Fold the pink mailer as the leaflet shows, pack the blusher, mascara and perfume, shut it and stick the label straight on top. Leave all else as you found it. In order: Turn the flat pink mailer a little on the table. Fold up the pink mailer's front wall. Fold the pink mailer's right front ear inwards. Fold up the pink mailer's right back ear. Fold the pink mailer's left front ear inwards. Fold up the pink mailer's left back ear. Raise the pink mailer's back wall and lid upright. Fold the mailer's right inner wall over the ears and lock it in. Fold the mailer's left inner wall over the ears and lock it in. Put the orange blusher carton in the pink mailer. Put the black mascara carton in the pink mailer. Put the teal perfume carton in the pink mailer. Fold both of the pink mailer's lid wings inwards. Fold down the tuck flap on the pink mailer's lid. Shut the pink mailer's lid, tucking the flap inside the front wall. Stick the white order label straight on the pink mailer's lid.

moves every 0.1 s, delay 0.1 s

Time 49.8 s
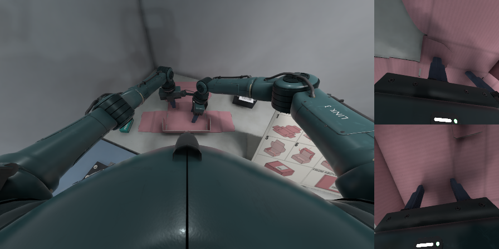C555 R509643359480598498499501600066e569557313 L483640377509600500600491500000e449570310 E500556

L500497502500500503500
L499486502
R500515500 L498471502
R499512500 L497461502499501500540
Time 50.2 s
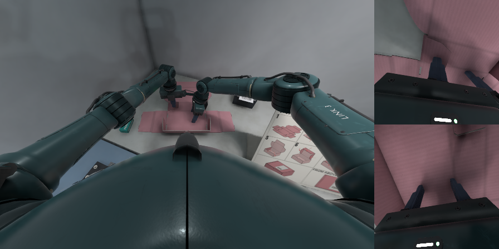C555 R509643359480598498499502600066e569557313 L483636377505600500600495500000e450569310 E500556

R497503498501500501500 L496464502500509500540
R493493495501500503514 L494475502500518500540e487489505
R479485485501500508500 L493487501500526501540
R470482478501501511500 L492493501501532501540
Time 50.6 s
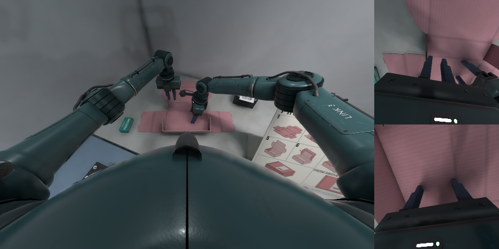C556 R507641356477597499499501600075e570556312 L481623377505600499598495482026e443566311 E500556

R474495479500501509500 L493498501501535500540
R484508488500500506500 L492499502500536500540
R493515494 L492499501500536501540
R498515499 L493499501501535500540
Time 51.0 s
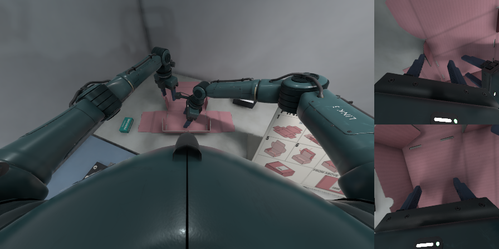C556 R497640349466594500500500600080e573556311 L478622378503600498577496436062e442564312 E500556

R500514500 L493498501501535500535
R500512500 L493498502500535500500
R500513500 L493499502500536500500
R500514500 L493502502499534500500
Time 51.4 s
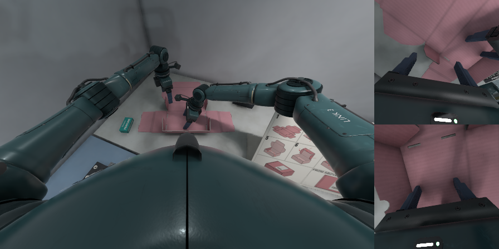C555 R497643350466594499499501600080e572559311 L475620379501600497535497406098e440562313 E500556

L493509502499526500500
L496516502500518500500
L498524502500509500500
L499529501
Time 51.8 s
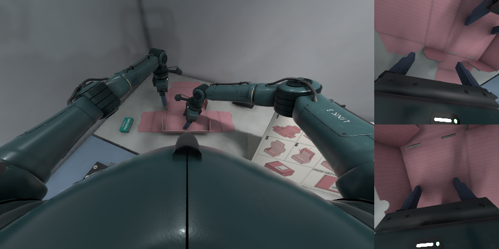C555 R497643350466594499500501600080e572559311 L472624379500600497501497400102e441562313 E500556

L500528501
R500514500 L500522501500500500500
L500512502
hold
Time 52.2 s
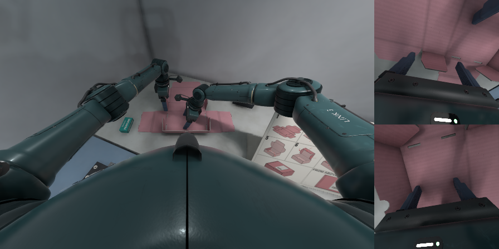C555 R497642350466594499500501600080e572559311 L472634379500600496500496400102e446564312 E500556

L500501502
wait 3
L499503501
L499503500
hold
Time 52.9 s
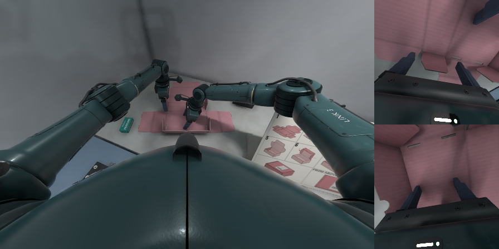C555 R497642350466594499500501600080e572559311 L472635379500600496500496400102e447564312 E500556

hold
hold
Re496498501
Re492493504
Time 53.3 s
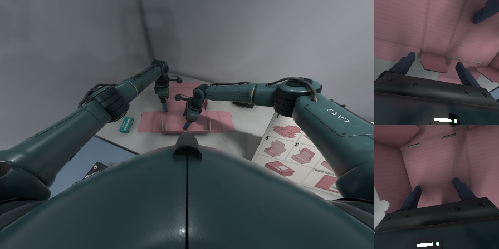C555 R497642350466594499500501600080e572559311 L472635379500600496500496400102e446565312 E500556

Re490490505
R500514501e490490504
Re490491503
hold
